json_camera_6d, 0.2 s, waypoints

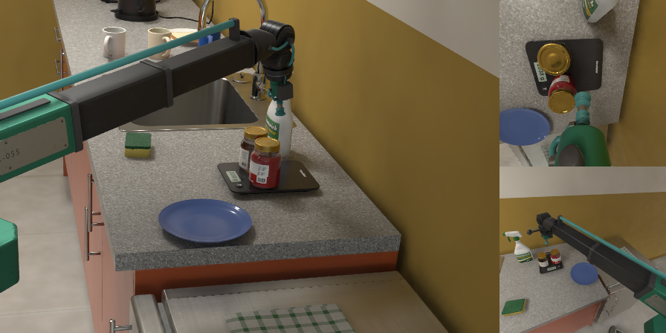R 72 -123 1950, 7 85 52, 89 -28 35, 40. Camera 831, 7 -92 -40
{"arm": {"position": [0.072, -0.123, 1.950], "rotation": [-0.447, -0.444, 0.777, 0.892, -0.285, 0.351], "gripper": 0.040}}

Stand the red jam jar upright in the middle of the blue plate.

{"arm": {"position": [0.051, -0.104, 1.926], "rotation": [-0.455, -0.442, 0.773, 0.888, -0.288, 0.358], "gripper": 0.000}}
